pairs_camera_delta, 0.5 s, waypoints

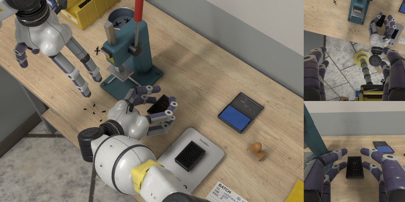R 36 3 1590, 65 -39 65, 74 54 -40, 45, tips 29 -36 234, 29 34 234, -29 44 235, -29 -42 235. L -278 -96 1324, 9 52 85, 86 39 -32, 202, tips 29 117 235, 29 -117 235, -29 -117 235, -29 117 235. Camera 2364, -9 -52 -85

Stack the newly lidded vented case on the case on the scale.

R: position x=+66 y=+94 z=-80 rotation rx=+0.2 ry=+0.1 rz=+0.0 grip=-1 thumb thumb_x=+0 thumb_y=+0 thumb_z=+0 index index_x=+0 index_y=+0 index_z=+0 middle middle_x=+0 middle_y=-6 middle_z=-1 ring ring_x=+0 ring_y=+6 ring_z=-1 | L: position x=+0 y=+0 z=+0
